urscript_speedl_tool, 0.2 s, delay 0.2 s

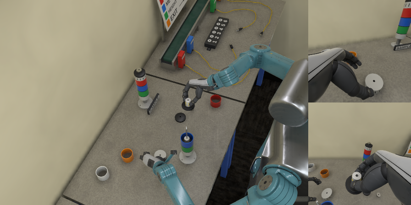R 26 1240 951, -44 83 -35, -62 0 78, 17, tips 15 29 124, 21 62 125, 4 61 125. L -138 1471 809, 20 79 58, 94 0 -33, 70, tips 15 -4 124, 21 -89 125, 4 -90 125. Base. Camera 1554, -8 79 61, 100 10 0

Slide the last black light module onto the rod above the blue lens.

speedl(in_tool([0.100, -0.119, 0.103, 0.03, 0.00, -0.01]), a=5) # right
rq_move(249) # right
set_thumb([0.000, 0.007, -0.003]) # right
set_index([0.000, 0.000, 0.000]) # right
set_middle([0.000, 0.000, 0.000]) # right
speedl(in_tool([0.000, 0.000, 0.000, 0.00, 0.00, 0.00]), a=5) # left
rq_move(68) # left
set_thumb([0.000, 0.000, 0.000]) # left
set_index([0.000, 0.000, 0.000]) # left
set_middle([0.000, 0.000, 0.000]) # left
set_base([0.000, 0.000, 0.00])
